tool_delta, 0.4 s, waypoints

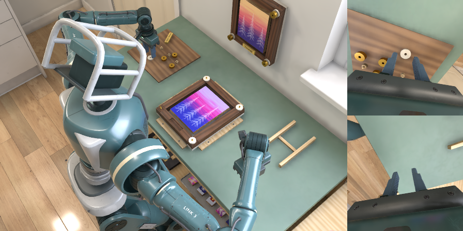R 171 1139 567, 0 100 1, 86 0 51, 33. L -196 1218 1253, 0 100 -1, -67 1 74, 39. Base. Camera 1261, -6 81 59, 100 7 0

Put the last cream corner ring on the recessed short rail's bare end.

R500500500 L501501522 B500500500
